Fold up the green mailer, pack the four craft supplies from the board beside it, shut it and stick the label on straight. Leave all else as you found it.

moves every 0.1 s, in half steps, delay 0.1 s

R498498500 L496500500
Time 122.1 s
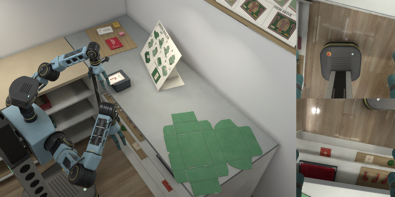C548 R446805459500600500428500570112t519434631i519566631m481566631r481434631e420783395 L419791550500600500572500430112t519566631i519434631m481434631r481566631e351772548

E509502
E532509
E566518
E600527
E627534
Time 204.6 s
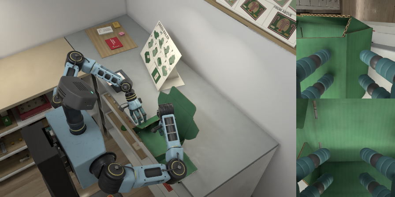C548 R515824475504600503444500583037t518473631i519526631m481527631r481474631e518783398 L478827504532582452454558568035t518525631i519474631m481476631r481525631e392751543

Lm500499500
Rr500499500
hold
hold
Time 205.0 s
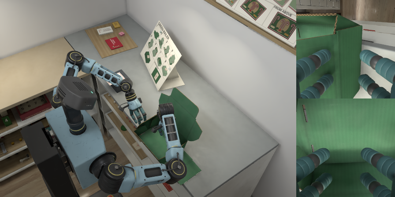C548 R515824475504600503444500583038t518473631i519527631m481527631r481473631e518783398 L478827504533582452454558567034t518525631i519475630m481476631r481525631e392751543

L498500499m500499500
R498496496 Li500500501
R500486487499500502500 L497502497
R504474473497500503500 L497504497502502501500
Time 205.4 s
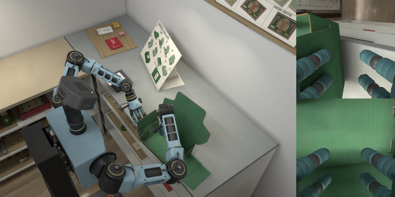C548 R515824475504600503444500583038t518473631i519527631m481527631r481473631e518782398 L478827504532582452454558567035t518525631i519474631m481475631r481525631e392751543

R512472448498500506500
R521478424496500507500
R527498411 L498500496
R530512413496500505500
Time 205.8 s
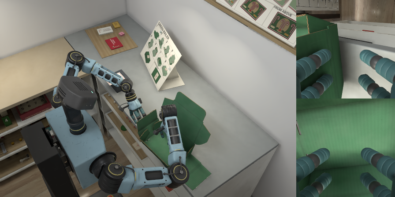C548 R518820465501600502444499583038t518473631i519527631m481527631r481473631e520782389 L478828504532582452454557568035t518525631i519474631m481475631r481525631e392751543

R521518437
hold
hold
Lm500499500
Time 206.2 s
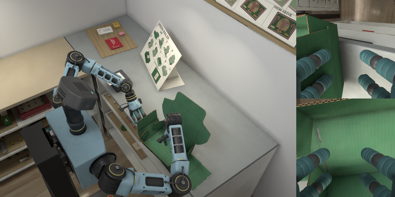C548 R521822457500600501444499583038t518473631i519527631m481527631r481473631e521782382 L478828504532582452454557568035t518525631i519474631m481475631r481525631e392751543

hold
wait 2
R500498497
R499500494
L497498497
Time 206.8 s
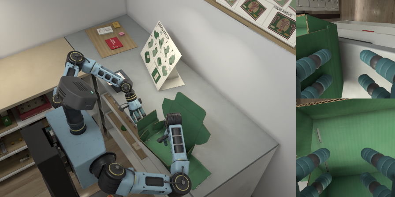C548 R521822457500600500444500583038t518473631i519527631m481527631r481473631e521782382 L478828504532582452454557568035t518525631i519474631m481474631r481525631e392751543

hold
hold
hold
hold
R531494479500488500500
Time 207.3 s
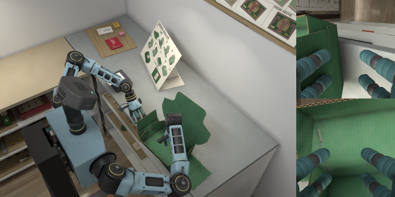C548 R521823457500600500444500583038t518473631i519527631m481527631r481473631e521782381 L478828504532582452454557568035t518525631i519474631m481474631r481525631e392751543

R561490457500476500500
R586496439500476500500
R586506436500484500500
R561508451
